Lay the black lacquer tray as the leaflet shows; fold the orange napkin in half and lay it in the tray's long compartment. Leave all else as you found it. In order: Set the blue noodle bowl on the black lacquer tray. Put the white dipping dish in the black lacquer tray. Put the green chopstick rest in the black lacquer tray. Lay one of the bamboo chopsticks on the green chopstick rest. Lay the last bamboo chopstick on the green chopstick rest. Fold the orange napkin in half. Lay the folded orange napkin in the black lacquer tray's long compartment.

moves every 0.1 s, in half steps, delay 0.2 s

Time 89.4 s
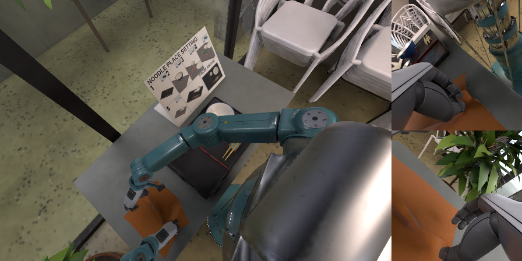C566 R428708261500600500435500424046t515517624i522578626m504578625e503643315 L463714231500600500434500425000t514455622i521442625m504444624e457636152

R501524497t500496500i500502500m500500501
R501522497t499497500
R500516500
Rm500501500
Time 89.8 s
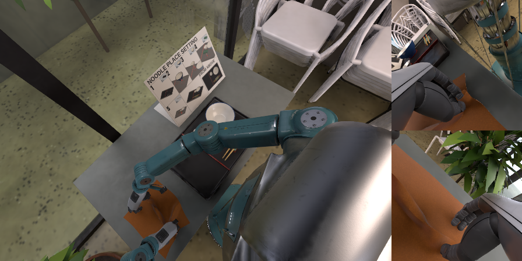C566 R429715259500600500437500423040t516520624i521574625m504576625e504647309 L463714231500600500434500425000t514455622i521442625m504444624e457636152

hold
Rt499498501
Rm500501501
Rt500503500i500498500m500499500
Rt501513498i500491499m500496499
R502510504t501522495i500485497m500492498
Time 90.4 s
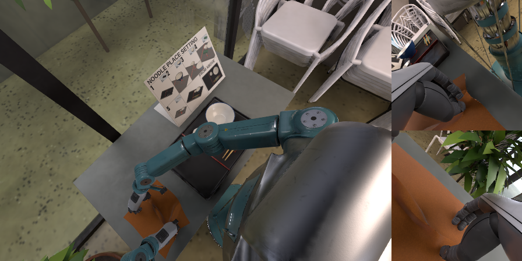C566 R428715259500600500437500423042t515519624i521576625m504575625e504647308 L463714231500600500434500425000t514455622i521442625m504444624e457636152

Rt501522495
R499508498t501525493i499488497m500492498
Rt501511498i500494500m500494500
Rt500504500i500497501
